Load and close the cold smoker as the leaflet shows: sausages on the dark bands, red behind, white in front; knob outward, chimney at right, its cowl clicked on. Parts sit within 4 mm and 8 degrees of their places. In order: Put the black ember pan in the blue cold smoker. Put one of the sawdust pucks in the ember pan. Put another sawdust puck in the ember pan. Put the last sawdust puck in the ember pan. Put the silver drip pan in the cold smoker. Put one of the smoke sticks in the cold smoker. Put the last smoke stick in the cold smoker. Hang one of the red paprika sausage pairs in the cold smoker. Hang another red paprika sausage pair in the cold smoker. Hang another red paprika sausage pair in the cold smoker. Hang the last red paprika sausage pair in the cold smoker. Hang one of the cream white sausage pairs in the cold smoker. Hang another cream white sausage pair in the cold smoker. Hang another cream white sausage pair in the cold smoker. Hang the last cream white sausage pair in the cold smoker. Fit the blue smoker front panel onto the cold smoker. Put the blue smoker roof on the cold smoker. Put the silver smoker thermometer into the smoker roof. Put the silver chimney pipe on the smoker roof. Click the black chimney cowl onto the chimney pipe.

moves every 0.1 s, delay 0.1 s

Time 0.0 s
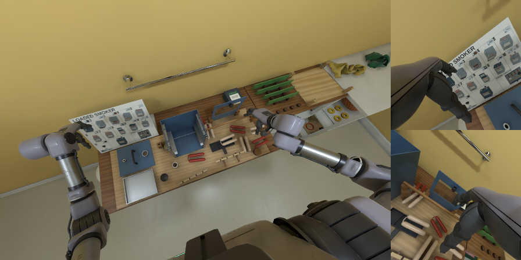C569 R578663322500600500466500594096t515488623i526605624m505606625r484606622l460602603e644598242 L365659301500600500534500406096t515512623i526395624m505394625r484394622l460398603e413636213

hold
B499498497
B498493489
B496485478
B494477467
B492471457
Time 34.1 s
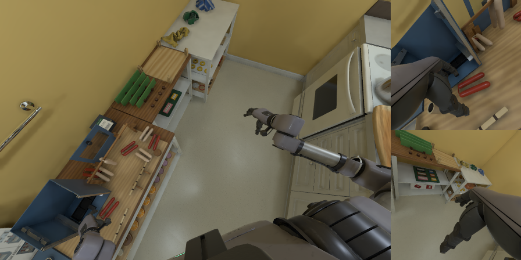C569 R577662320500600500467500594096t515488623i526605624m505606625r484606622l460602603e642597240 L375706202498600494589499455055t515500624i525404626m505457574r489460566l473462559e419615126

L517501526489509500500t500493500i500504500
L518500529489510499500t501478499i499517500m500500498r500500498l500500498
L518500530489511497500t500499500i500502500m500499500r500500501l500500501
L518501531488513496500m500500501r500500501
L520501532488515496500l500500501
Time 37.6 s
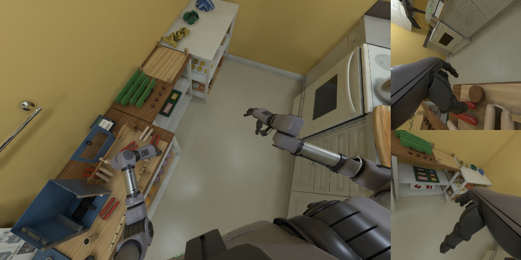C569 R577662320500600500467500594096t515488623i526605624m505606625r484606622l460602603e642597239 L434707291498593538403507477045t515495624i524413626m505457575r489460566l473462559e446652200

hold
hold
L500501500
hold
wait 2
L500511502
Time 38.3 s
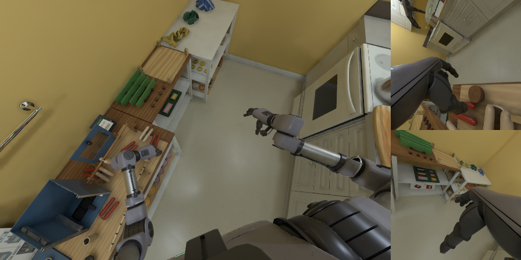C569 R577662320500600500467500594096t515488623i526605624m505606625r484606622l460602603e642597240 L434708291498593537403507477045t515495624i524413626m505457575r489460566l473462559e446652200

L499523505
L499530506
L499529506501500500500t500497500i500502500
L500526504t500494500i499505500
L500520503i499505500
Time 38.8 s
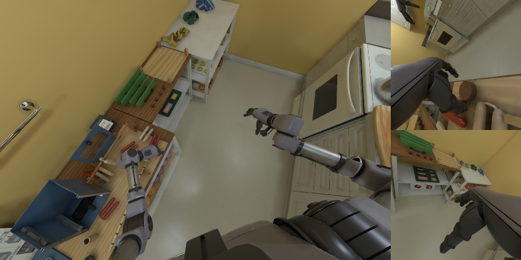C569 R577662320500600500467500594096t515488623i526605624m505606625r484606622l460602603e642597239 L434722294498593538403507477041t515492624i524415626m505457575r489460566l473462559e445650207

L500511502t500490500i499510500m500500499r500500499l500500499
L499503501t500501500i500501500m500500499r500501500l500501500
Lt500499500i500502500r500501500
Lt500503500i500497500m500500501r500500501l500500501
Li500502500r500499500
Lt500497500i499505500
Lt500495500
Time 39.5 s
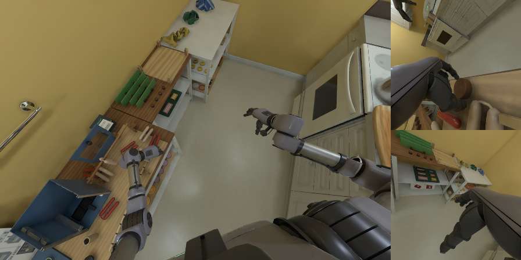C569 R577662320500600500467500594096t515488623i526605624m505606625r484606622l460602603e642597239 L434725294498592538403507477035t515488624i523421626m505457575r489460566l473462560e444650208

Lt500495500i499505500
Lt500499500i500502500
Lt501495499i500506499m500500498r500500499l500500499
Lt501490499i499510498m500500497r500500497l500500497
Lt501488499i499511498m500500497
Lt501488499i499512498m500500497r500500497l500500497
Lm500500497r500500497
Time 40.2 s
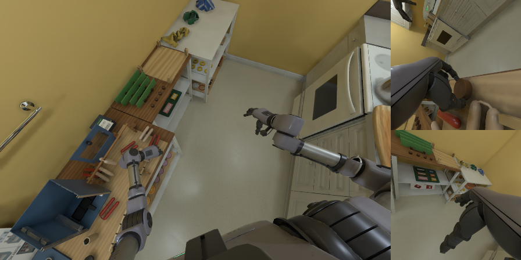C569 R577662320500600500467500594096t515488623i526605624m505606625r484606622l460602603e642597240 L434725294498592538403507477029t514485624i523425625m505457572r489460563l473462557e444650208

L500499500m500500497l500500498
L500493500m500500497r500500497l500500498
L500485500
L499477499m500500497r500499497l500499498
L498472496
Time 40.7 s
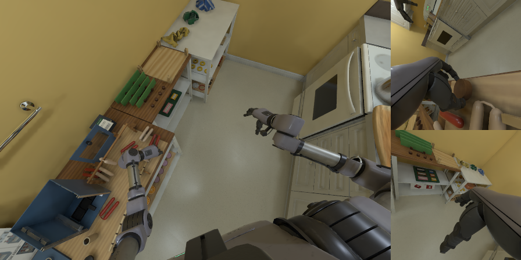C569 R577662320500600500467500594096t515488623i526605624m505606625r484606622l460602603e642597240 L434722294498592538403507477029t514485624i523426626m505457567r489460559l473462554e445650207

L496473490497497500500m500500497r500499498l500499498
L493479484494494500500
L493487484490489501500
L493494487486484501500m500499499r500499499l500499499
L493497484483482501500
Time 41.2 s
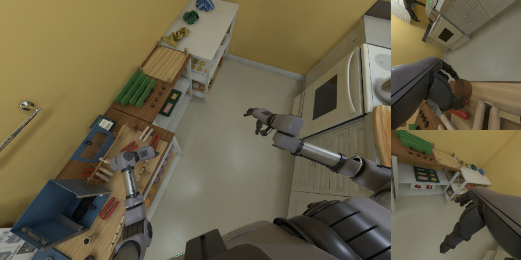C569 R576662320500600500467500594096t515488623i526605624m505606625r484606622l460602603e642597240 L431710288494595530405504468029t514485624i523426626m505456564r488458557l473461552e446652199

L490498479482482501500
L488498474483481502500
L487498473485480503500
L488499474486480503500
L487499474486479503500
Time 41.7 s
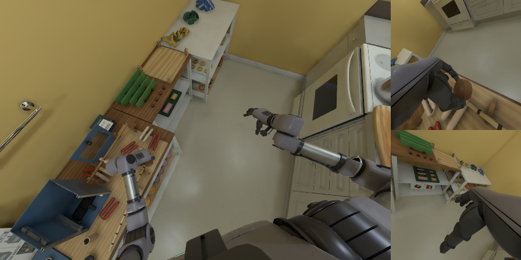C569 R577662320500600500467500594096t515488623i526605624m505606625r484606622l460602603e642597240 L424708274486599493425485436029t514485624i523426626m505456563r488457556l472460551e448653193

L486499473486479504500
L486499472487479505500
L486499472488479506500
L484499472489479506500
L483499473490478507500
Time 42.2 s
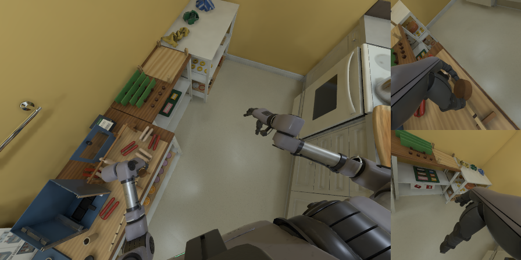C569 R577662320500600500467500594096t515488623i526605624m505606625r484606622l460602603e642597240 L417708258487593465456463418029t514485624i523426626m505455563r488457556l472460551e448653185

L482499472490478507500t503488499
L482499472492478508500
L480499472493478509500
L479499471493478510500
L478499472494478510500
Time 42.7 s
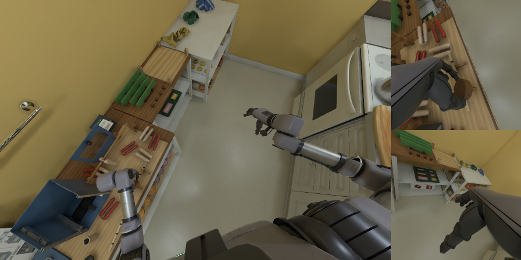C569 R577662320500600500467500594096t515488623i526605624m505606625r484606622l460602603e642597240 L408707244492585449494448415029t515485625i523425626m505455563r488457556l472460551e445652178

L476498472496478511500
L475498471497478512500
L474498471498479513500
L473499471499479513500
L470498470501479514500
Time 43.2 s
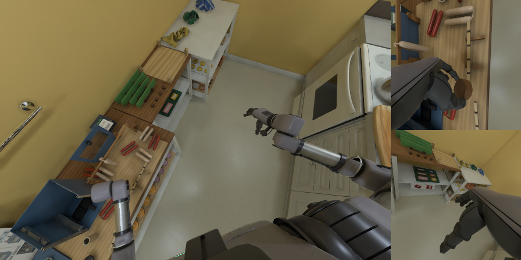C569 R577662320500600500467500594096t515488623i526605624m505606625r484606622l460602603e642597240 L394706227499580441542447427029t515485625i523425626m505455563r488457556l472460551e438648164

L469498470503480514500
L469498471504481515500
L467498470505481516500
L466497469507482516500t501488498
L466497468509483516500
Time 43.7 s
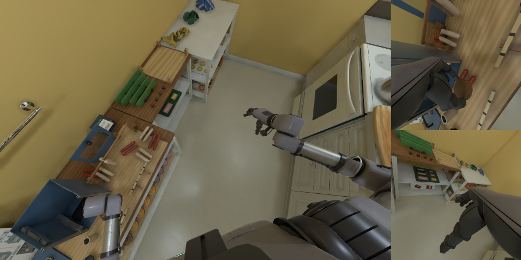C569 R577662320500600500467500594096t515488623i526605624m505606625r484606622l460602603e642597240 L377705211498584446578468446029t515485625i523425626m505455563r488457556l472460551e427638149

L467497469510485515500
L469498471511487514500
L471498473511488513500
L474498475510490511500
L481498482508493508500
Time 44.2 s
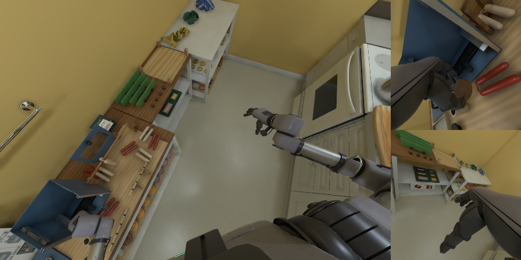C569 R576662320500600500467500594096t515488623i526605624m505606625r484606622l460602603e642597240 L361704197489591460593496464029t515484624i523425626m505455563r488457556l472460551e419627138

L487499488505496506500
L494499494503498503500
L498500498501499501500
L500500500
hold
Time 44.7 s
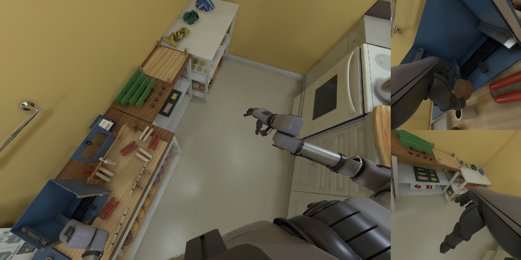C569 R576662320500600500467500594096t515488623i526605624m505606625r484606622l460602603e642597240 L355703192483593467596507471029t515484624i523425626m505455563r488457556l472460551e415621134

hold
hold
hold
L489507505
L478514510499500501500
L470518515498500501500
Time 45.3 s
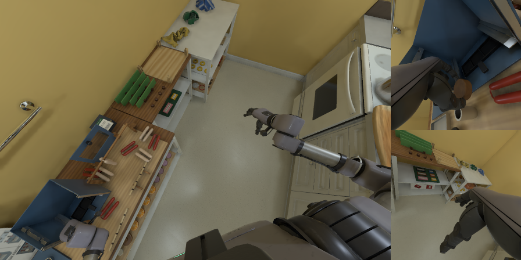C569 R577662320500600500467500594096t515488623i526605624m505606625r484606622l460602603e642597240 L353705192483593466596507471029t515484624i523425626m505455563r488457556l472460551e416622136

L469519515498500501500
L467519515498500501500
L468519514
L470515511499500501500
L475510507
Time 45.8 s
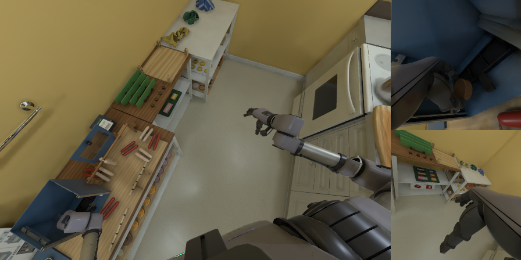C569 R577662320500600500467500594096t515488623i526605624m505606625r484606622l460602603e642597239 L335716200483591463596507472029t515484624i523425626m505455563r488457556l472460551e415636158

L480506504
L485506503
L492508501
L498509500
L501506500
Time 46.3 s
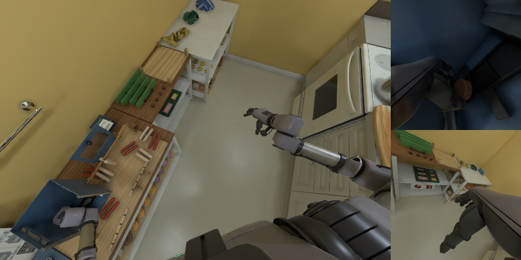C569 R576662320500600500467500594096t515488623i526605624m505606625r484606622l460602603e642597239 L327720202482591463596507471029t514484624i523425626m505455563r488457556l472460551e413638166

hold
L500500500
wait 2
Lt501494499i500506499
Lt500499500i500500501
Lt500501500i500499500
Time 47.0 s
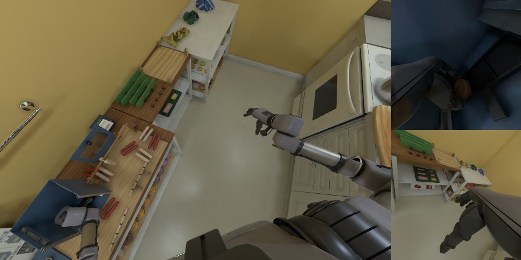C569 R577662320500600500467500594096t515488623i526605624m505606625r484606622l460602603e642597240 L327721202482591463596507471030t514485624i523425626m505455563r488457556l472460551e413639167

hold
Lt500501500i500500499
Lt500501500i500499500
Lt500505500i500495500
Lt500504500i500496500
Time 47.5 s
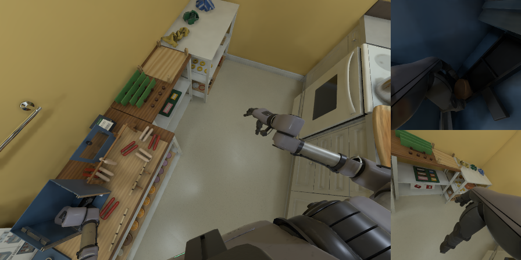C569 R577662320500600500467500594096t515488623i526605624m505606625r484606622l460602603e642597240 L327721202482591463596507471034t514488624i523422626m505455563r488457556l472460551e413639167

Lt500502500i500497500m500501504r500501503l500501503
Lt501499500m500501507r500501505l500502505
L500495501m500501507r500501506l501502505
L500486502m500500506r500501506l500501505
L503479501m500500504r500501505
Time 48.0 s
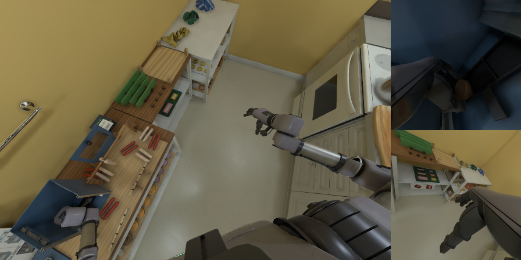C569 R577662320500600500467500594096t515488623i526605624m505606625r484606622l460602603e642597240 L327718203482591463596508471036t515489624i524419626m505457571r489459563l473463557e413638165

L507479499l500500502
L518482494
L531484488m500500501
L541486483
L547485481
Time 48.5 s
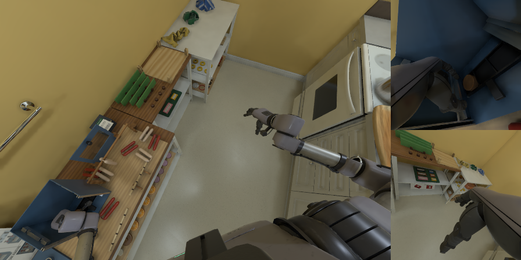C569 R576662320500600500467500594096t515488623i526605624m505606625r484606622l460602603e642597240 L337709199481591463595508471036t515489624i524419626m505457574r489460565l473463559e413632152

L545479487
L540470498500499499500
L530461513500498499500
L517455526501497498500
L509451534501497498500
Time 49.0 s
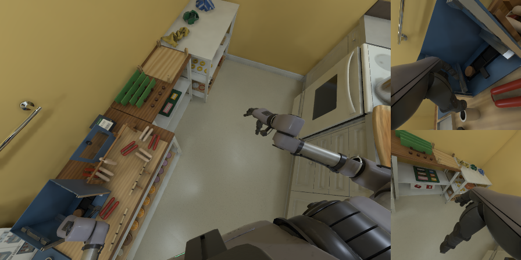C569 R577662320500600500467500594096t515488623i526605624m505606625r484606622l460602603e642597240 L357694198483591464596507473036t515489624i524419626m505457574r489460565l473463559e414622136

L505451536501497498500
L506453538501497498500
L506454540500497498500
L507459543500496498500
L508465547501496498500
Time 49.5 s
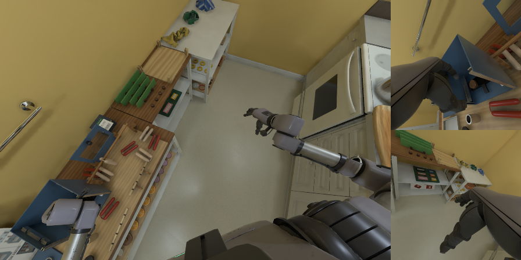C569 R576662320500600500467500594096t515488623i526605624m505606625r484606622l460602603e642597239 L362666221488593465598505479036t515489624i524419626m505457574r489460565l473463559e406627152

L509476550501496498500
L508490550501497498500
L508500544501497499500
L506506532
L504507518500499500500
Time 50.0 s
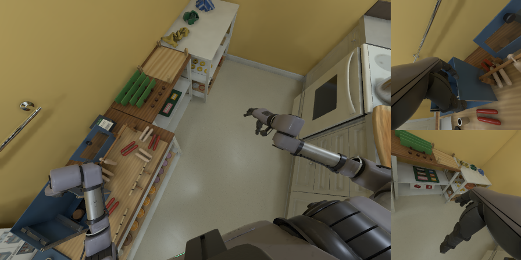C569 R577662320500600500467500594096t515488623i526605624m505606625r484606622l460602603e642597239 L366661243493594466599502485036t515489624i524419626m505457574r489460565l473463559e420645182

hold
L500501501
hold
hold
B503499498
B512496493
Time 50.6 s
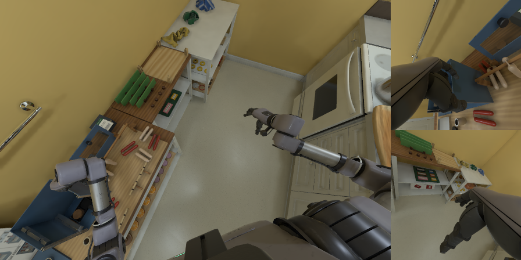C569 R577662320500600500467500594096t515488623i526605624m505606625r484606622l460602603e642597240 L366662246493594466599502485036t515489624i524419626m505457574r489460565l473463559e424647189

B525492486
B538487478
B548483472
B555481468
B558479466
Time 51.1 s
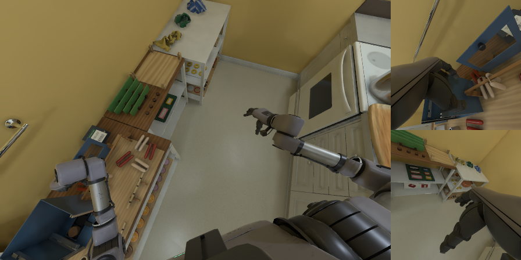C569 R576662324500600500468500595096t515488623i526605624m505606625r484606622l460602603e640597243 L365662252493594466599502484036t515489624i524419626m505457574r489460565l473463559e421647195

B558479465
B555481467
B548484472
B538487478
B526490484
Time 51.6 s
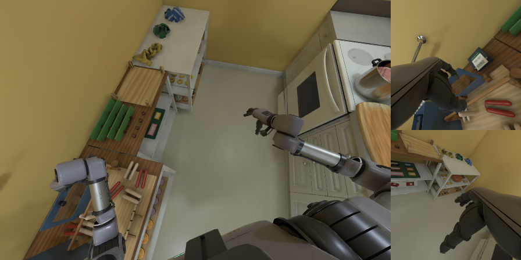C569 R579663325500600500469500595096t515488623i526605624m505606625r484606622l460602603e643598244 L367663255492594466599502483036t515489624i524419626m505457574r489460565l473463559e424648199

B513495491
hold
hold
hold
hold
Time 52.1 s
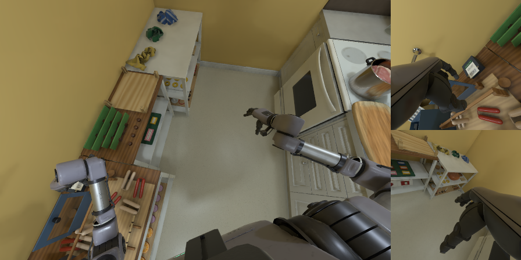C569 R579665319500600500467500594096t515488623i526605624m505606625r484606622l460602603e645600239 L369666246493594466599502485036t515489624i524419626m505457574r489460565l473463559e426650189

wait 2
Li500499500
Lt500503501i500495501m500500506
Lt500510501i501488501m500497523
Lt500518500i502481500m500474543
Lt500518498i502482498m500442542
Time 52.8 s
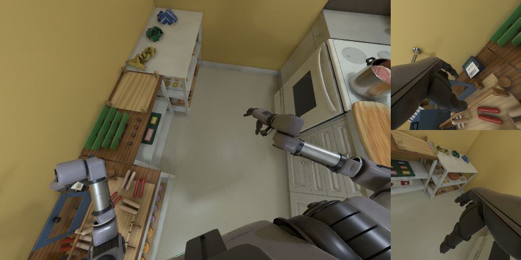C569 R579665320500600500467500594096t515488623i526605624m505606625r484606622l460602603e645600239 L369666246493594466599502485049t515496625i524409627m505456592r489460565l473463559e426650189

Lt500512498m500443524
Lm500468504
Lm500488499
hold
L500503501t500499500i500502500m500503500
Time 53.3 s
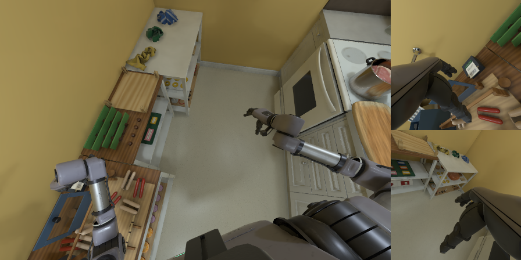C569 R579665320500600500467500594096t515488623i526605624m505606625r484606622l460602603e645600239 L369666246493594466599502485096t515512623i526396625m505395625r489460565l473463559e426650189

L502516507t500495501i499505500m500508500
L503531513t500492501i499507500m500511500
L503546519t500490501i499508499m500511500
L500554521t500490500i499509499m500505500
L496559522t500495500i500504500m500505500
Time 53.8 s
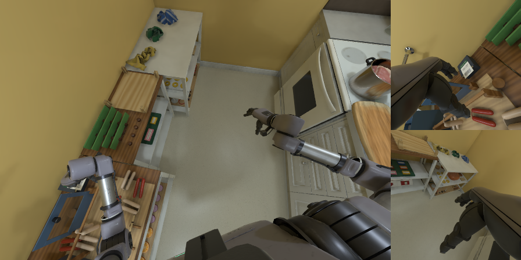C569 R579665320500600500467500594096t515488623i526605624m505606625r484606622l460602603e645600239 L370681252493594466599502485079t515501624i525407625m505408625r489460565l473463559e434653195

L492558521t500495500i500503500
L489555518t500496500i500503500
L488550515t500489500i499507500m500505499r500500498l500500499
L490535510t500499500i500501500m500501500r500500501l500500501
L493522506i500498500m500499500l500500501
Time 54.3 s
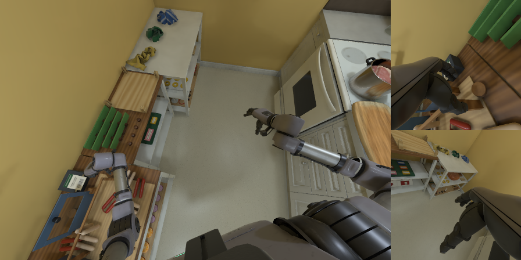C569 R580665320500600500467500595096t515488623i526605624m505606625r484606622l460602603e645600239 L365709262493594465599501485061t515491624i524415625m505414625r489460565l473463559e436651207

L496511503
hold
hold
hold
hold
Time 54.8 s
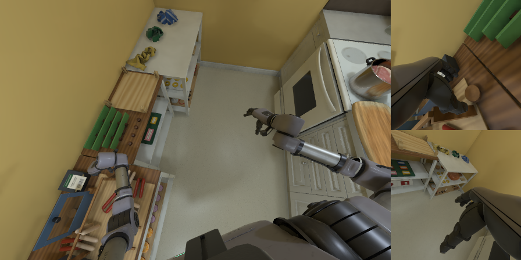C569 R580665320500600500467500594096t515488623i526605624m505606625r484606622l460602603e645600239 L364713263493594466599502485067t515494624i524412625m505412625r489460566l473463560e435650209

hold
hold
L499512500497501501500
L499525499494501503500
L500530498494501503500
L499530497496501502500t500498500i500502500m500502500
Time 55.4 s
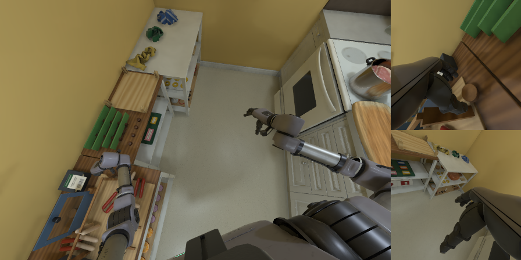C569 R580665320500600500467500594096t515488623i526605624m505606625r484606622l460602603e645600239 L363720263490592461599503484067t515494624i524412625m505412625r489460566l473463560e435649212

L498525496498500501500t500495500i499506500m500505500
L499519495
L499510497t500496500i500502500m500502500
L500504499t501486499i500506500m500506499r500500498l500500498
Lt500499500i500501500m500501500r500501500l500500499
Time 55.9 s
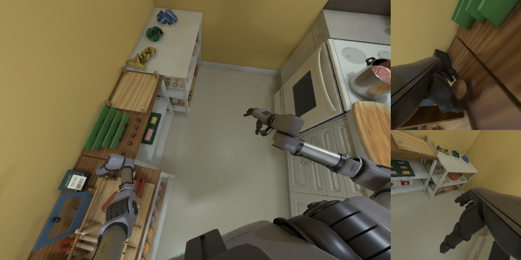C569 R580665320500600500467500595096t515488623i526605624m505606625r484606622l460602603e645600239 L363730260489590458599504484057t515489624i524417625m505416625r489460566l473463560e434646219

L500500500i500499500l500500501
Lr500500501l500500501
Lt500498500i500503500m500502500
Lt500495500i500505500m500505500
Lt500495500i500505500
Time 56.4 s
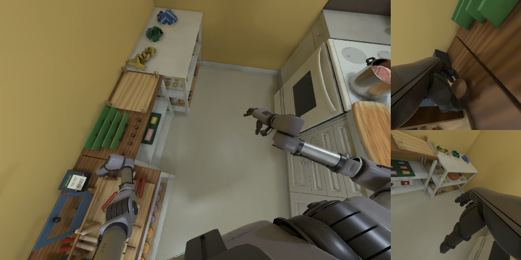C569 R579665320500600500467500594096t515488623i526605624m505606625r484606622l460602603e645600239 L362730261489590459599504484050t515485624i523421625m505420625r489460566l473463560e434646219

Lt500496500i500505500m500505500
Lt500501500i500500501m500505500
Li500499500m500505500
Lt500499500i500501500m500499500
Lt500490499i500505499m500501499r500500498l500500499
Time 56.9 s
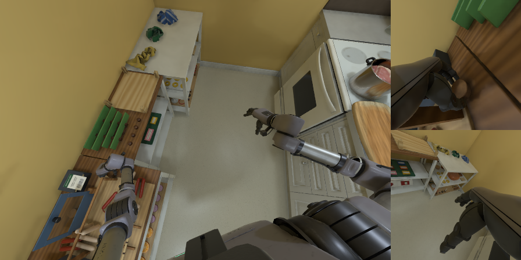C569 R579665320500600500467500594096t515488623i526605624m505606625r484606622l460602603e645600239 L362730261489590459599504484047t515486625i523422626m505425625r489460566l473463560e434646219

Lt501483498i499508499m500505499r500500497l500500497
Lt501482497i499510498m500508498r500500497
Lm500508498r500500497l500500497
Lt502483497i499511499m500509498r500500497
L500499501r500500497l500500498
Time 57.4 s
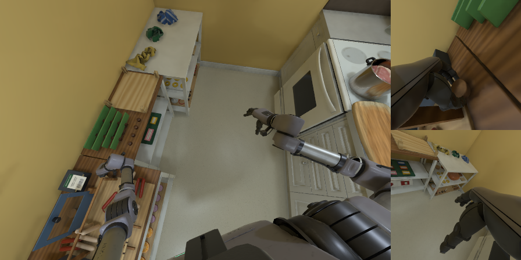C569 R579665320500600500467500594096t515488623i526605624m505606625r484606622l460602603e645600239 L362730261489590459599504484043t515482624i523424625m505425625r489460562l473463556e434646219

L501493504r500500497l500500498
L502487508
L503483514i499510498r500499497l500499498
L505478518
L508472517
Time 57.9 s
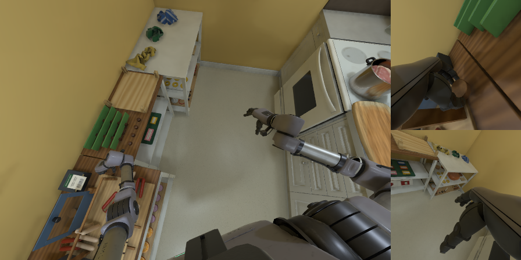C569 R579665320500600500467500594096t515488623i526605624m505606625r484606622l460602603e645600239 L364722266489590459599504483043t515483625i523424626m505426625r488459557l473462553e435646220

L511468512501500500500t502482496r500499499l500499499
L513466506504498499500
L515465500507497499500
L518462496508497499500r500499499l500499499
L521458494508497499500
